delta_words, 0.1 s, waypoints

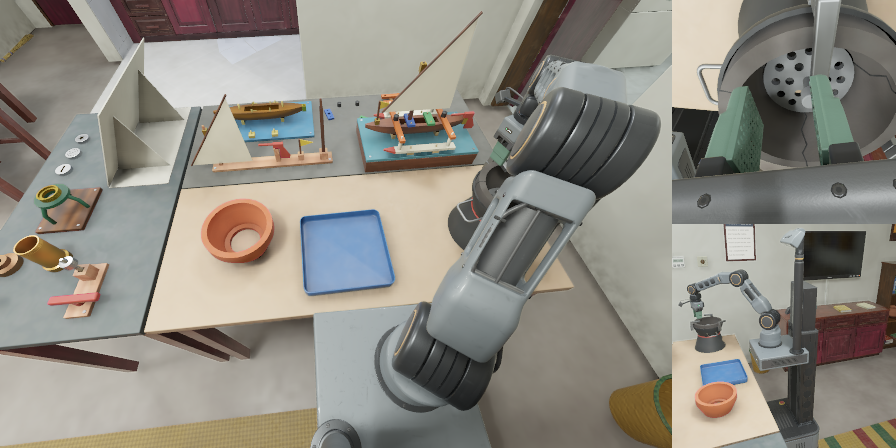R 417 482 514, 0 100 -1, 92 0 40, 36. Base. Head -5 57. Camera 739, -1 84 54, 100 1 0

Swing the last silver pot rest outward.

R right 8 down 3 away 31 tipaway 1 cw 5 B500500500
